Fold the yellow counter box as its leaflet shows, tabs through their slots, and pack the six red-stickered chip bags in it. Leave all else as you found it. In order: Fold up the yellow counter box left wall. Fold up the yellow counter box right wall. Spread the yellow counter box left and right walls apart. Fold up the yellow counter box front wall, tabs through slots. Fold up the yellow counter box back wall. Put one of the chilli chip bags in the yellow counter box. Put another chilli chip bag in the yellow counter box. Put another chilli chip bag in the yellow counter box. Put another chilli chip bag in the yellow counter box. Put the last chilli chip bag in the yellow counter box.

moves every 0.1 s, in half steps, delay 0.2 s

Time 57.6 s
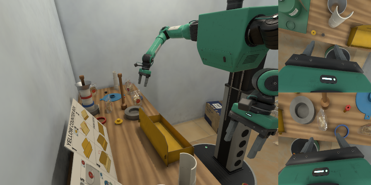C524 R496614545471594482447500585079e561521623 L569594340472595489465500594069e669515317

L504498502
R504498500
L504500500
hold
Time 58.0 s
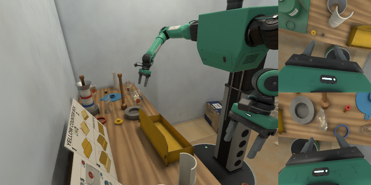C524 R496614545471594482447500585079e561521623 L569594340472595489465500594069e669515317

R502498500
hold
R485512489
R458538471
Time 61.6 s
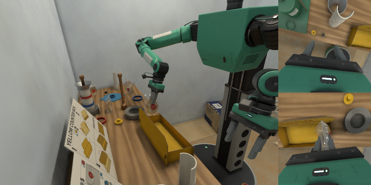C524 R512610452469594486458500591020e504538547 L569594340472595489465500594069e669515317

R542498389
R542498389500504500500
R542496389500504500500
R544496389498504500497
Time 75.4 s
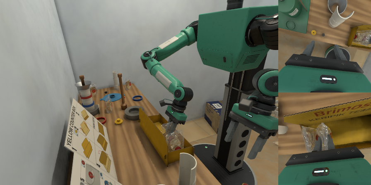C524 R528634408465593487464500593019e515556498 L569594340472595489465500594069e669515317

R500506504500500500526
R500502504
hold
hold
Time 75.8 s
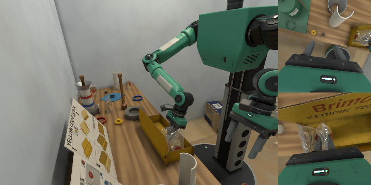C524 R528637408465593487464500593034e516557498 L570594340472595489465500594069e669515317

hold
hold
R500468502500500500507
R500436502500500500516
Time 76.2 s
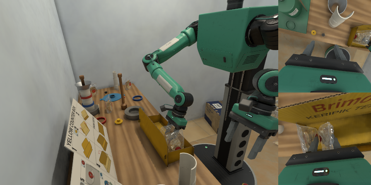C524 R528637408465593487464500593045e516557498 L569594340472595489465500594069e669515317

R500408502
R501398508500502500500
R488402533500510500500
R476418564500520500500
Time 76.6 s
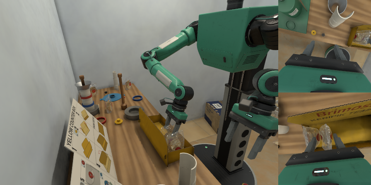C524 R528623408465593487464500593061e512548499 L569594340472595489465500594069e669515317

R466430591500530500500e473472570
R461438605502534500503e476480582
R460444609502536502500e478476586
R460444609502536502500
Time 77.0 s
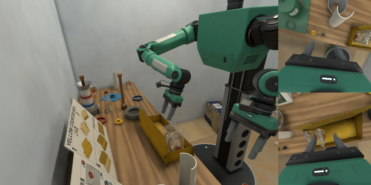C524 R522606422464593492480500598061e506541513 L569594340472595489465500594069e669515317

R460444609502536500500
R460446609502536500503
R460450611500536500500
R462454613500536500500
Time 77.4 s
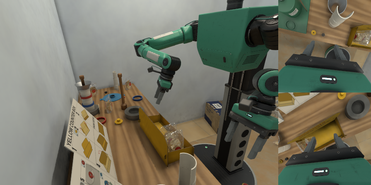C524 R514595444463593502505500600067e503534533 L570594340472595489465500594069e669515317

R460460613502536502500
R460464613502536502503
R460468613502536500500
R460472615502536500500
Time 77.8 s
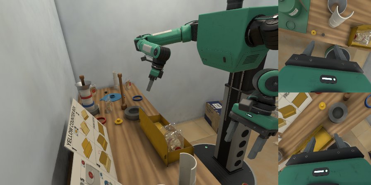C524 R505586467464592512530500595070e504529554 L569594340472595489465500594069e669515317

R460478617502536500500
R460482617502536500500
R460486617502536500500
R458492619502536502504
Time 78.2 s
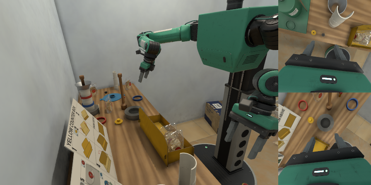C524 R497580491468592521554499584070e511526575 L569594340472595489465500594069e669515317

R458496619500534502500
R460498619500534502500
R460498619502536500500
R460502617502536500500
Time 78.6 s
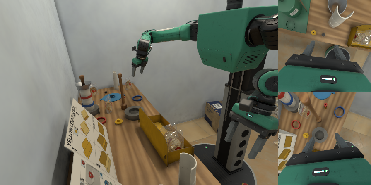C524 R487579516474592529574499568074e523524593 L569594340472595489465500594069e669515317

R460506615502534502500
R462508615502534502504
R462512613500534502500
R462518613500534502500
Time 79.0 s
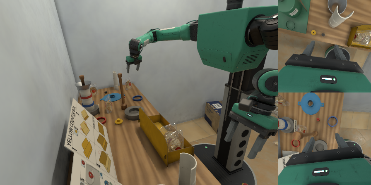C524 R479580541483592535589499546076e533523605 L569594340472595489465500594069e669515317

R464524611502534500500e526494522
R464528609502536500500
R463532607500536502500
R465538607500534502500
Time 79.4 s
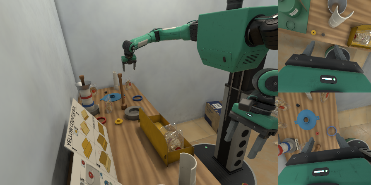C524 R471584562491592539597498525078e538523609 L569594340472595489465500594069e669515317

R465542605502534502500
R465546605502534502500
R465550603502534502500
R465552601502534502500
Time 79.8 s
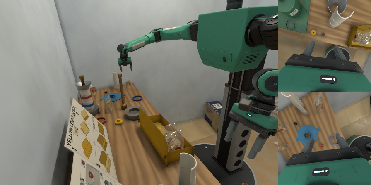C524 R463592584502592540600499499078e541524611 L569594340472595489465500594069e669515317

R465554599502534502500
R465554599500534502500
R466552593500532502500
R468548588502530502500
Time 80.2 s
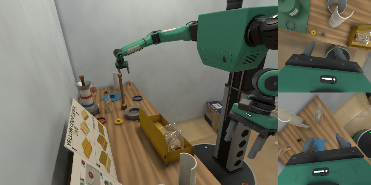C524 R455605609513591538596499471078e535530605 L569594340472595489465500594069e669515317

R478532560502520502500
R492512523
hold
R502496498
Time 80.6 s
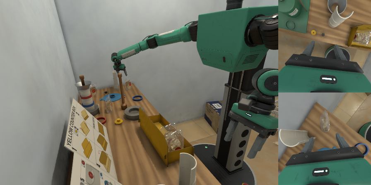C524 R449613625520591535588499453078e527535596 L569594341472595489465500594069e669515317

hold
R502500498
R520512497500500504500
R544526495501502508500
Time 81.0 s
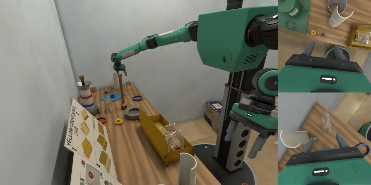C524 R449613625519591536589500454078e527535597 L570594340472595489465500594069e669515317

R549536519501502516500
R534540552502502526500
R520552563502502524500
R515570549499500512497e506518500
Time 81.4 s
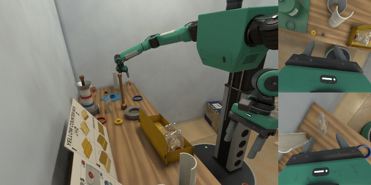C524 R456619627511592537588508453078e538534607 L569594340472595489465500594069e669514317

R510574533
R508564524500500502460
R507542514500500502460
R507516508500500502474
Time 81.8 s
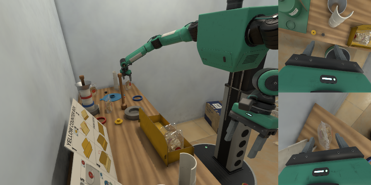C524 R458634637504593537587515453065e538540605 L569594340472595489465500594069e669515317

hold
hold
R502500500
hold
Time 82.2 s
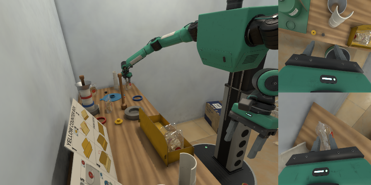C524 R459638638503593537587516452030e538541605 L570594340472595489465500594069e669515317

R502500500500500500497
R502474500
R504440500500498500497
R508426477500488500500
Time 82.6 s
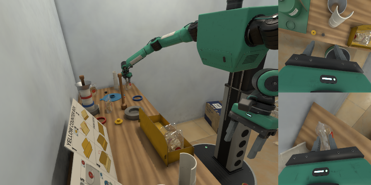C524 R459637638503593537587516453028e538540606 L569594340472595489465500594069e669515317

R516432445500474500497
R526452412500464498500
R532470391500460498497
R536482379500460500500
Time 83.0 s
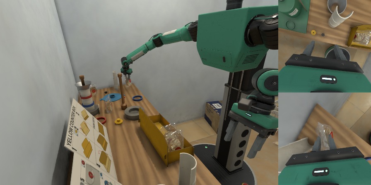C524 R461624631498593537592516464025e547530614 L569594341472595489465500594069e669515317

R535484375500462500497
R535484375500462498500
R535482375498462498497
R537484377498462498500
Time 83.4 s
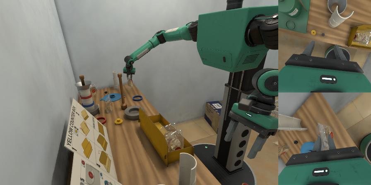C524 R468620606488592536598516492023e552527618 L569594340472595489465500594069e669515317

R537484377500460500497
R535484375500460500500e483500491
R535484375498462500497
R535484377500462498500
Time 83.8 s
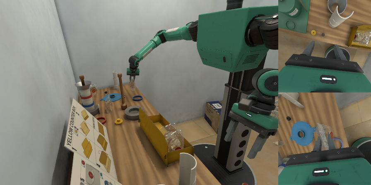C524 R474617583480593532597515517021e552527618 L569594340472595489465500594069e669515317

R537488377500462498497
R537488375500462500500
R537488377500462500497
R537488377500462498500e449522457
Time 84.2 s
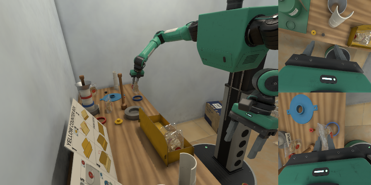C524 R483614553471593524587515547019e544530613 L569594340472595489465500594069e669515317

R537490377498462498497e444520450
R535492377498460500500e444524444
R537492377500460500497e441526436
R539494377500462500500e439526428
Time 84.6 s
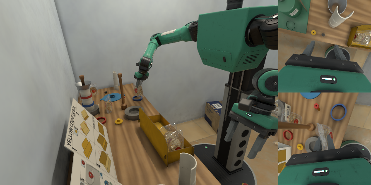C524 R490612527466593515571515569018e533535603 L569594340472595489465500594069e669515317

R537494377500462500497
R539494375500462500500
R539494377500462498500
R539498377498460498500
